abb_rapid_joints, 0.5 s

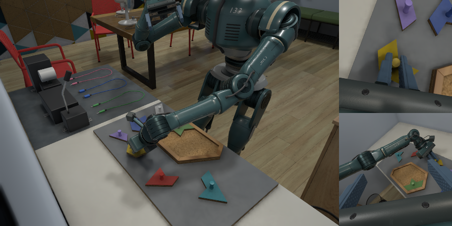R joints 50 34 -10 142 -99 87 31, 355 -79 409, 44 80 -41, 81 -55 -20, 110. L joints 62 7 -44 30 -100 75 -81, 626 65 46, 3 -63 -78, -100 -4 0, 13. Torso joints 435. Base. Camera 953 653 653, -52 -63 -57, -76 65 -2
T_ROB_R: MoveAbsJ [49.6,34.3,-10.4,141.8,-98.8,86.7,30.8], vmax, fine, tool0;
T_ROB_R: g_MoveTo 110.0;
T_ROB_L: MoveAbsJ [61.6,7.4,-44.3,30.4,-99.7,74.7,-81.4], vmax, fine, tool0;
T_ROB_L: g_MoveTo 13.0;
Set_torso [434.5];
Set_base [0.0,0.0,0.0];

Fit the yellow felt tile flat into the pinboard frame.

T_ROB_R: MoveAbsJ [49.5,34.4,-10.3,141.8,-98.8,86.7,30.7], vmax, fine, tool0;
T_ROB_L: MoveAbsJ [53.9,18.2,-42.7,60.6,-105.7,73.4,-54.3], vmax, fine, tool0;
T_ROB_L: g_MoveTo 0.3;
Set_base [-0.1,0.0,0.0];
